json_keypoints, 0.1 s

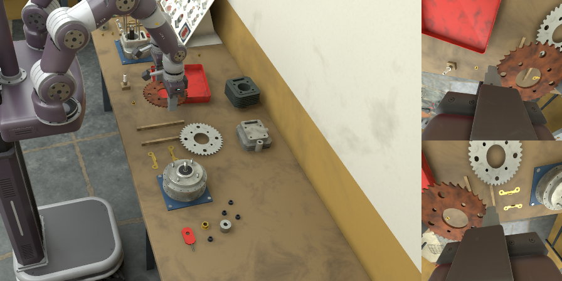R 429 -124 156, -1 -2 -100, 1 -100 2, 0. L 428 44 156, 0 3 -100, 0 -100 -3, 0. Base. Camera 66 -1314 1199, 29 66 -69, 94 -32 9
{"right": {"points": [429.2, -121.9, 275.9, 428.5, -114.3, 155.7, 428.6, -134.3, 156.1]}, "left": {"points": [427.8, 41.4, 275.8, 427.9, 34.4, 155.6, 427.9, 54.4, 156.1]}, "base": [0.0, 0.0, 0.000]}

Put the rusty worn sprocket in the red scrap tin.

{"right": {"points": [430.1, -119.4, 277.7, 430.0, -108.8, 157.8, 430.2, -128.8, 157.7]}, "left": {"points": [428.9, 36.9, 278.4, 429.9, 27.3, 158.4, 429.9, 47.3, 158.5]}, "base": [2.7, 37.9, 0.000]}
